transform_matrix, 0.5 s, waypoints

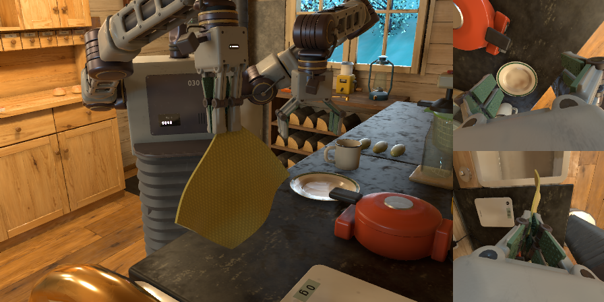R 687 72 1210, 15 1 -99, -89 -44 -14, 3. L 458 296 1106, 0 0 -100, 0 -100 0, 112. Camera 1309 7 1383, -94 10 -34, 12 99 -3
right matrix: 0.434 -0.888 0.152 0.687 -0.899 -0.438 0.011 0.072 0.056 -0.141 -0.988 1.210; gripper: 0.003
left matrix: 1.000 0.000 -0.002 0.458 0.000 -1.000 -0.001 0.296 -0.002 0.001 -1.000 1.106; gripper: 0.112

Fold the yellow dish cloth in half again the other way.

right matrix: 0.088 -0.976 0.200 0.705 -0.996 -0.086 0.014 0.080 0.004 -0.201 -0.980 1.207; gripper: 0.000
left matrix: 1.000 0.001 -0.001 0.458 0.001 -1.000 -0.001 0.296 -0.001 0.001 -1.000 1.106
